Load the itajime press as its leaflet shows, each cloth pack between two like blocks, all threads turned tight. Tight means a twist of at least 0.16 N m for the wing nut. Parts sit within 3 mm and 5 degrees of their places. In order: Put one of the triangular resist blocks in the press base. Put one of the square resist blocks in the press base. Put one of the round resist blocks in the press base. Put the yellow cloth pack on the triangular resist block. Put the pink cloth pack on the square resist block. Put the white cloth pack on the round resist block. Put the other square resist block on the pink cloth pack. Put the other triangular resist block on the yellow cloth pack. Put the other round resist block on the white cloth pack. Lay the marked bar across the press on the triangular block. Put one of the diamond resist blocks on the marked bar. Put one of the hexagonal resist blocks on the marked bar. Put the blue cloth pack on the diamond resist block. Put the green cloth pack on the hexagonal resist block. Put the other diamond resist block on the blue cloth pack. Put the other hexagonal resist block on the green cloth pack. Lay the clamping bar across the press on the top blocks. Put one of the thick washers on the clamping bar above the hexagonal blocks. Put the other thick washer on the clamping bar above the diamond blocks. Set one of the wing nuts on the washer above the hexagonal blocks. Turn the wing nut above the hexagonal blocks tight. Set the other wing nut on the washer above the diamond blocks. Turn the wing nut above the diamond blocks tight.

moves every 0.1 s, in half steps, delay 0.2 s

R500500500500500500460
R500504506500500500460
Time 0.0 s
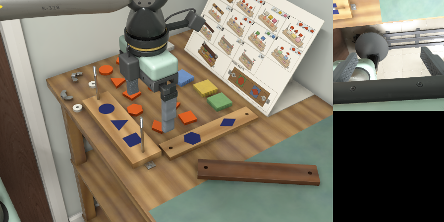C540 R493627400500600500554500416110e404584400

R502512517500498500461
R504526538500496500500
R505540559500494500500
R507552576500492500500
R508560587500490500500
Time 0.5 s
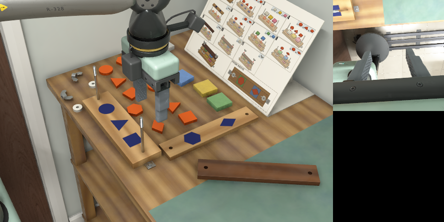C540 R493631406500600500556500417059e404584401

R510564594500488500500
R510564596500488500500
R510564596501486498500
R508566593501486498500
R508564593502484501500
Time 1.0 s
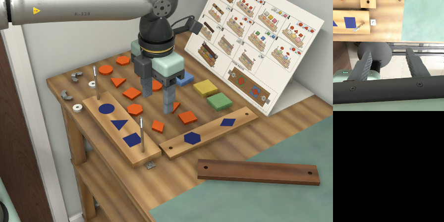C540 R496648431500600499564500423059e409585403

R508564593502484501500
R510564596500484500500
R510564596500484500500
R510564596501484498500
R508564593501484498500e562536531
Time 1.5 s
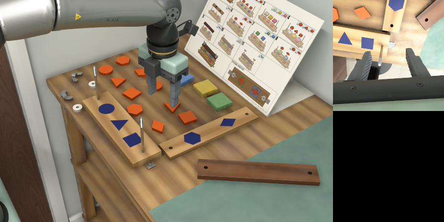C540 R498666457499600499575500434059e423590407

R508564595502486501500
R510564594502486501500
R508566593501486498500
R509568591501488498500
R508570581502490501500
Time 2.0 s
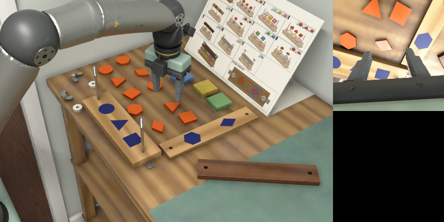C540 R501684484500600500584500445059e441600418

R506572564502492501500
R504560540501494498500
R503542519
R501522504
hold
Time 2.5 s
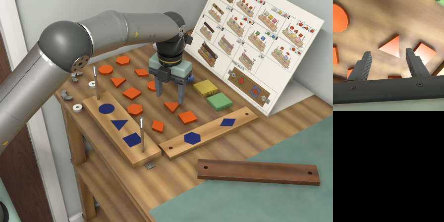C540 R503702501500600500588500452059e452614431

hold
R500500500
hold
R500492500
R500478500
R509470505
